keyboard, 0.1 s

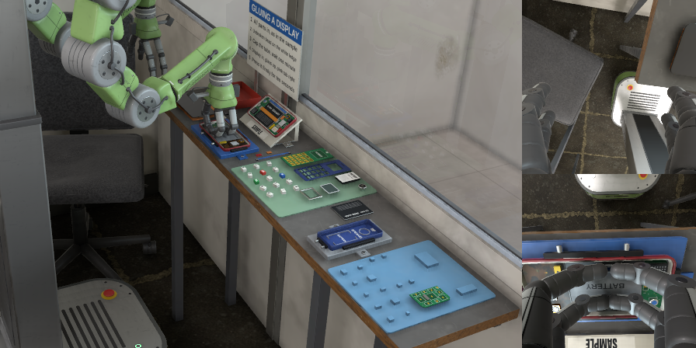R -65 949 1874, 0 100 0, -47 0 88, 2, tips 18 -9 131, 18 10 131, -18 6 129, -18 -6 129. L -294 883 2172, 0 100 0, 57 0 -82, 126, tips 18 74 147, 18 -74 147, -18 -74 147, -18 74 147. Base. Camera 961, 2 49 87, 100 -5 0

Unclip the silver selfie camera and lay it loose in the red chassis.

R> z2 thumb 0 -1 0
